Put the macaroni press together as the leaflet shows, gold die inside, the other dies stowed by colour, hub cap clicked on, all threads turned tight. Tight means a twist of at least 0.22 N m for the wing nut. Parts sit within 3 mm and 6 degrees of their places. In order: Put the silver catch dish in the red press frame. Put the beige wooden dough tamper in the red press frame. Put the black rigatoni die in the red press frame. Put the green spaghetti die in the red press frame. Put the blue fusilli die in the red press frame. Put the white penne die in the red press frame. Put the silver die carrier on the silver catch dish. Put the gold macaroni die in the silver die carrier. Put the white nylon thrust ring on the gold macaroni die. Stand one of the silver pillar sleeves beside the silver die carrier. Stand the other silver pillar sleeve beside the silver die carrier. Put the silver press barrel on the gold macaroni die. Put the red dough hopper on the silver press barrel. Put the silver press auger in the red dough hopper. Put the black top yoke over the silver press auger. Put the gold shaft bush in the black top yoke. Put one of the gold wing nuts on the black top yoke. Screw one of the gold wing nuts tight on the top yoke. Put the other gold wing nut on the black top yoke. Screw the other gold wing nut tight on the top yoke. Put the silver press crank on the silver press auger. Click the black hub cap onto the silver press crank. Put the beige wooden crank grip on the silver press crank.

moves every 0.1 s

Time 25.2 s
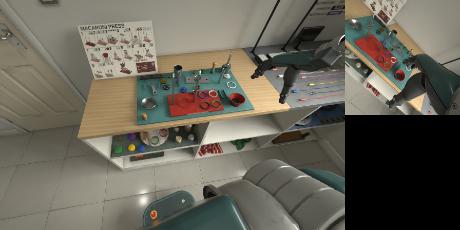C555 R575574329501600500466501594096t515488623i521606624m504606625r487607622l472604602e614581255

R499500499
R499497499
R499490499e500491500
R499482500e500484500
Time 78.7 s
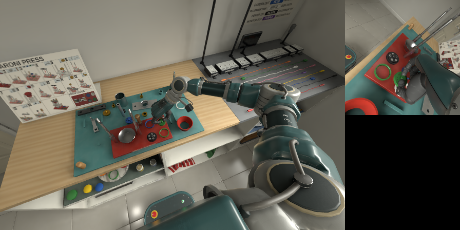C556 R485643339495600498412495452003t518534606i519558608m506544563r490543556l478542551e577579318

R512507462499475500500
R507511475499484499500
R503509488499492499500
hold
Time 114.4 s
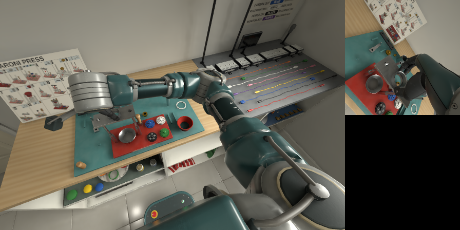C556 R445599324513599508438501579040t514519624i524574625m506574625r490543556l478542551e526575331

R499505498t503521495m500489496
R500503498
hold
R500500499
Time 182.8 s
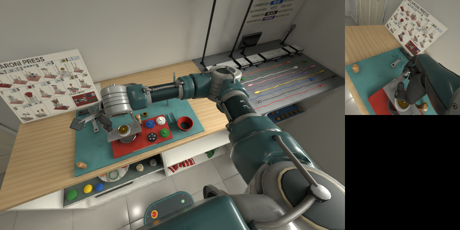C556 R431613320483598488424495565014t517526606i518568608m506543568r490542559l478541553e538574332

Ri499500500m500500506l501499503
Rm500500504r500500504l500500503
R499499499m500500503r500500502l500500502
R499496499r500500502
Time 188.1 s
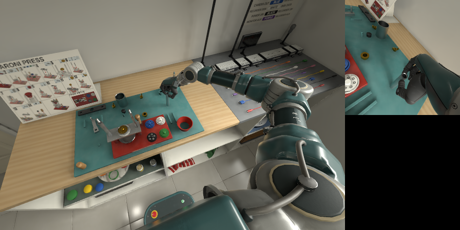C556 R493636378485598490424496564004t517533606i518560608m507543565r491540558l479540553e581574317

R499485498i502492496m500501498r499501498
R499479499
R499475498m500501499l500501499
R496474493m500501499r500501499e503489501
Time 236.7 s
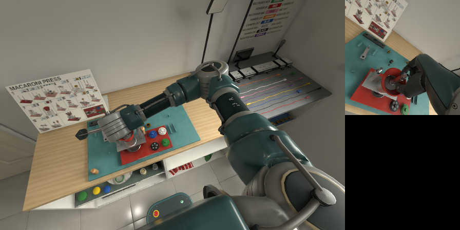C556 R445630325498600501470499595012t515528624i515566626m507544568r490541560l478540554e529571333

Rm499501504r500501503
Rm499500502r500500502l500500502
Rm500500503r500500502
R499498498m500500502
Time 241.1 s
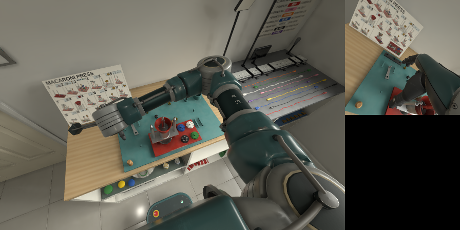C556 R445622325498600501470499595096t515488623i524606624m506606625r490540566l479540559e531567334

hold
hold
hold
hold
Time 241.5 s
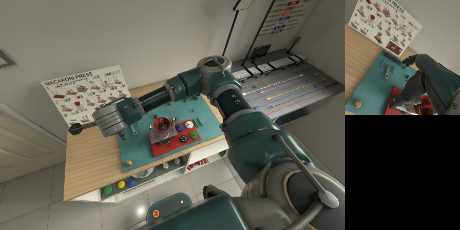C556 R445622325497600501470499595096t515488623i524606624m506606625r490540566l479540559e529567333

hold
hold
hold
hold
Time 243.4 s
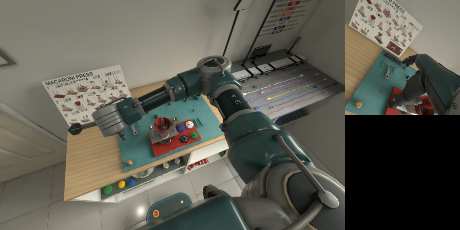C556 R445622325498600501470499595096t515488623i524606624m506606625r490540566l479540559e530567333

R494508513t500512501i500487501m500491500
R491519523t500515501i500485501m500488500
R489528531500499499500t500513500i500487500m500488500
R488534536t500512500i500488500m500488500e497512497
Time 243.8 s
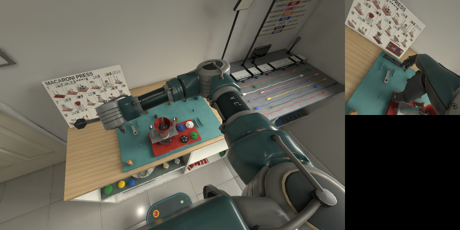C556 R442630334498600500470500595072t515504624i523589625m506594625r490540566l479540559e530570333

R487536537500499500500t500514500i500488500m500488500e495511497
R486537538501499500500t500512500i500489500m500488500e491513496
R486537538501499500500t500504500i500495500m500488500e488516494
R486537537t500502500i500496500m500495500e485516493
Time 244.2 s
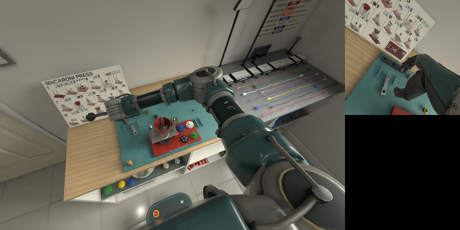C556 R436646350499600499469500595045t515517624i523575625m506578625r490540566l479540559e526576331

R486536538501499500500t500502500m500495500e481517491
R486536538501498500500t500503500i500497500m500499500e477517490
R487536537t500501500i501500500m500498500e472516488
R487536536t500503500i500499500m500498500
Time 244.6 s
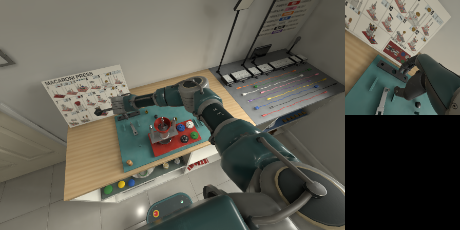C556 R431662367500600499467501594040t515519624i524573625m506575625r490540566l479540559e516582327

R488534533501499500500t500501500i500501500m500499500
R491529523
R494523513t500499500
R497514505
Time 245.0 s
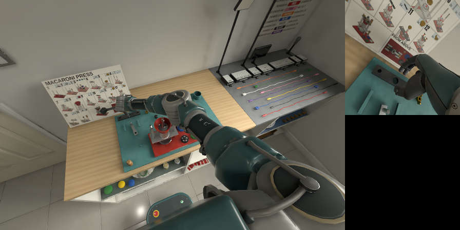C556 R428675377501600498466502594039t515520624i524574625m506574625r490540566l479540559e503590319

hold
hold
hold
hold
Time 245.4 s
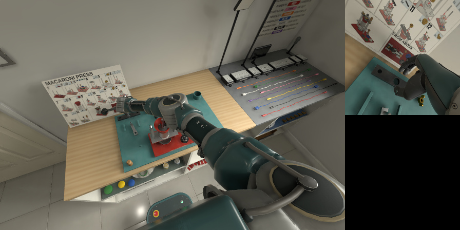C556 R428677378500600499466501594039t515520624i524574625m506574625r490540566l479540559e502590318

hold
hold
R501499498
hold
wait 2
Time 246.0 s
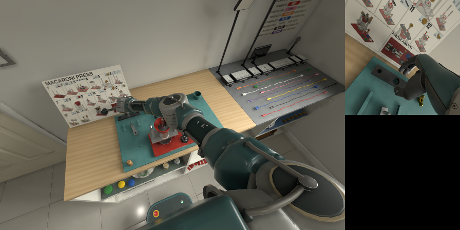C556 R428677378500600499466501594039t515520624i524574625m506574625r490540566l479540559e502590318

R500503497t500503500i500499500m500499500
R501508497t501507499i500497499m500497499r500500499l500500499e494510491
R500512497t500502500i500499500m500499500r500501500l500499500e491512487
R501513498t500499500i500499500r500500501e488510487
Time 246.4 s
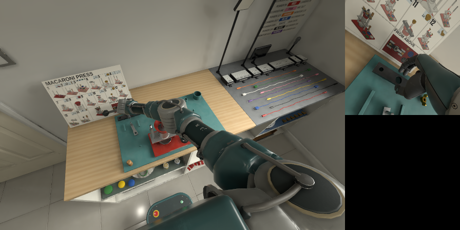C556 R428681377500600499466501594034t515524624i524572625m506572625r490540566l479539559e500593315

R500509498r500500501l500500501e489507490
R501504499
R500501498
hold
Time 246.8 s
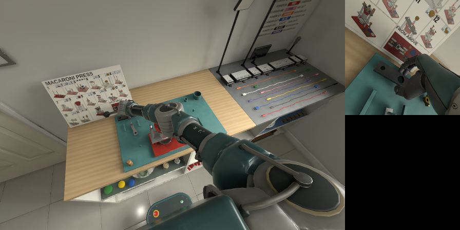C556 R428683377500600499466501594036t515522624i524572625m506572625r490540566l479539560e498595313

hold
Rt500503500i500498500m500497500
Rt500505500i500496500m500495500
Ri500496500
Rt500504500i500496500m500495500
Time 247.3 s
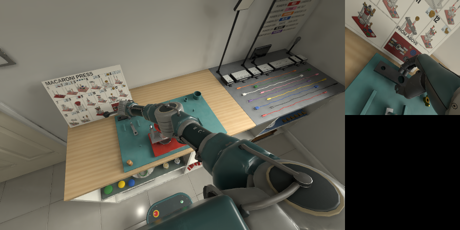C556 R428683377500600499466501594029t515525624i524569625m506568625r490540566l479539560e498595313

Rt500499500i500496500m500499500
Rt500504499i500499500m500498499
R501499498t501512497i499496499m500495498r500500497l500500498
Rt502520495i499493498m500492497l501500497
Rt502520494i499491497m499491497r500500497
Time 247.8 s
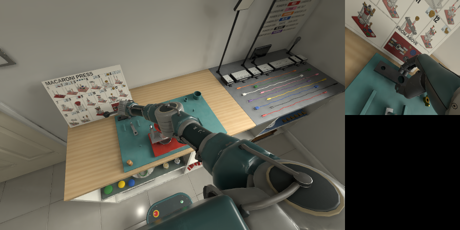C556 R429683377500600499466501594026t515527624i524567625m507567625r490540564l479539558e498595313

Rt501520494i499490497m499490496r500500497l501501497
Rr500500497
Rr500500497l500500498
Rm500490497r500500497l500500498
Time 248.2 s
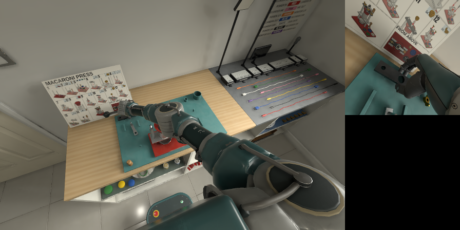C556 R429683377500600499466501594025t515527624i524567625m506567625r490540560l479540555e498595313

R500497498
R501490498r500501497l500501498
R502481498
R504468496
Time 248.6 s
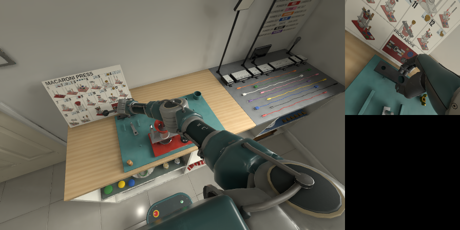C556 R429678377500600499466501594025t515527624i524567625m507567625r490541557l479541552e502594316

R507456493r499501499l500501498
R513450489e538477526
R518450486e538474524
R523453482r500502499
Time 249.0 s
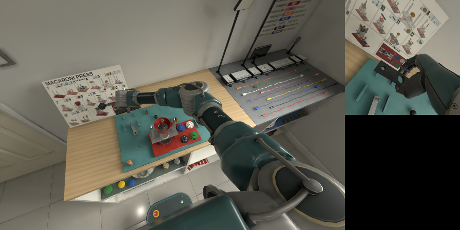C556 R434657373500600500466500594025t515527624i524567625m507567625r490542556l478542551e518585326

R527456479
R530460477
R533463475
R535467473499499499500
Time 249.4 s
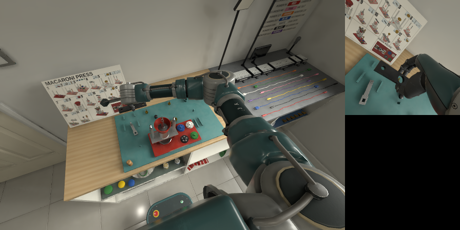C556 R447640364500600501466499594025t515527624i524567625m507567625r490543556l478542551e536578331

R536468472e539482503
R537470471
R538471471
R538472471
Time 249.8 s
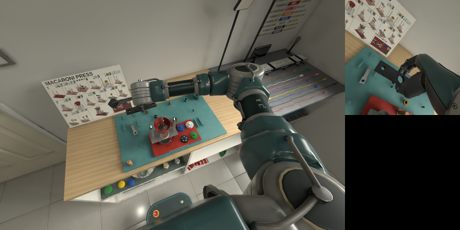C556 R463627352500600501465499594025t515527624i524567625m507567625r490543556l478542551e553571331

R538472471
R538473471e538483491
R538475471
R536481472
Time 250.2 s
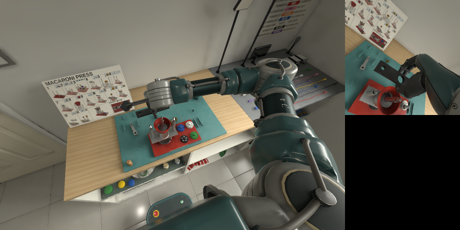C556 R479617341500600501465499594025t515527624i524567625m507567625r490543556l478542551e569565327

R532489475
R522501482
R511510490
R503509496
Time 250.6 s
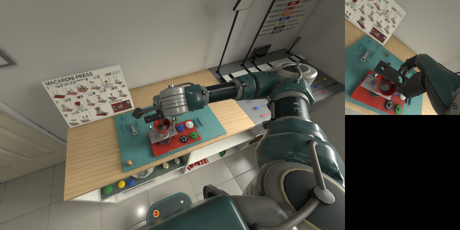C556 R487618335500600501465499594025t515527624i524567625m507567625r490543556l478542551e578565322

R500503498t503519495
hold
hold
hold
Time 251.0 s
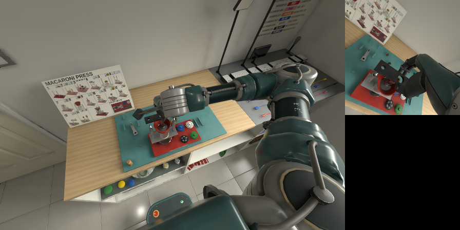C556 R487618335501600501465500594025t516527624i524567625m507567625r490543556l478542551e578565322

R499501499499500500500
R498502499499500501500
R498504499
R499504498
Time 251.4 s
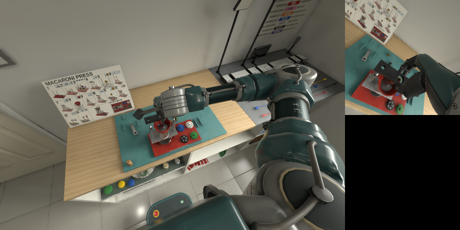C556 R487620335500600500465500594025t516527624i524567625m507567625r490543556l478542551e579566321

R500505498
R499505498t501519494m499490496
R499505499
R499504499
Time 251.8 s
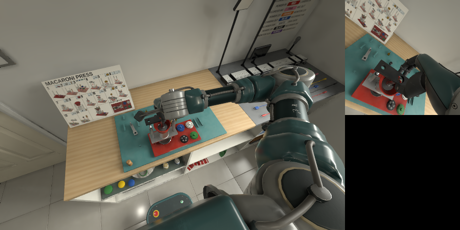C556 R487622335500600500465500594025t516527624i524567625m506566625r490543556l478542551e578567321

R500504498
R500505498
R499505498
R499505499
